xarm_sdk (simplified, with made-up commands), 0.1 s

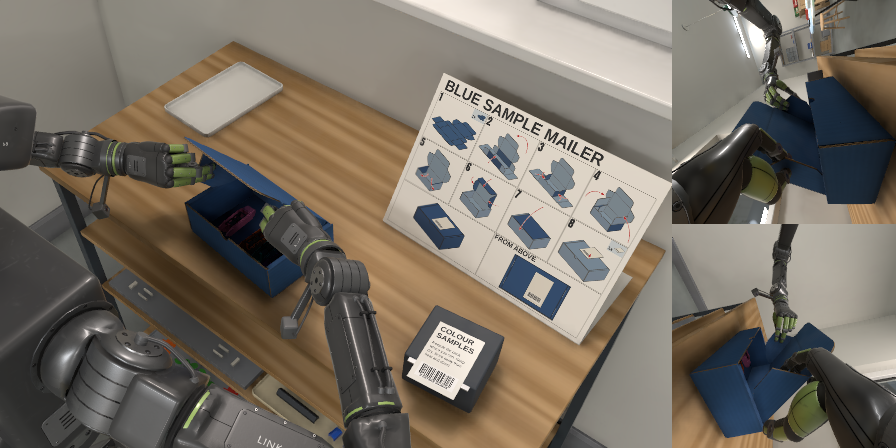R 451 -159 139, 65 34 -68, -10 92 37, 67, tips 15 4 124, 23 89 125, 6 83 125, -10 40 66, -21 39 59. L 481 75 128, 85 -44 -29, 32 87 -38, 0, tips 13 -43 119, 24 -50 126, 7 -55 127, -10 -43 56, -22 -42 51. Base. Camera -131 -680 999, 54 41 -73, 60 -80 0
right.set_servo_cartesian([451.1, -159.5, 138.8, 151.5, 39.6, 167.3])
right.set_gripper_position(592)
right.move_thumb(15.1, 4.1, 124.4)
right.move_index(23.3, 89.0, 125.5)
right.move_middle(6.0, 82.8, 124.8)
right.move_ring(-9.7, 40.3, 66.1)
right.move_little(-21.0, 38.6, 59.4)
left.set_servo_cartesian([481.1, 75.1, 128.4, -127.1, 61.5, -150.7])
left.set_gripper_position(0)
left.move_thumb(13.5, -42.7, 119.3)
left.move_index(24.5, -50.0, 125.6)
left.move_middle(7.1, -54.7, 127.5)
left.move_ring(-9.8, -43.0, 56.2)
left.move_little(-21.9, -41.9, 51.1)
base.move(0.0, 0.0, 0.0)

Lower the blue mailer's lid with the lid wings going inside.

right.set_servo_cartesian([451.9, -149.4, 134.8, 151.4, 39.6, 167.2])
right.set_gripper_position(611)
right.move_thumb(15.2, 3.8, 124.2)
right.move_index(23.3, 88.6, 125.5)
right.move_middle(6.0, 87.8, 124.8)
right.move_ring(-10.5, 40.4, 65.9)
right.move_little(-20.5, 39.4, 59.2)
left.set_servo_cartesian([483.5, 80.5, 126.6, -126.8, 61.5, -150.6])
left.move_thumb(18.5, -59.7, 111.3)
left.move_index(19.4, -34.0, 118.6)
left.move_middle(4.1, -34.7, 115.5)
left.move_ring(-10.8, -44.0, 55.2)
left.move_little(-21.9, -41.9, 50.1)
base.move(-0.2, -0.1, 0.0)
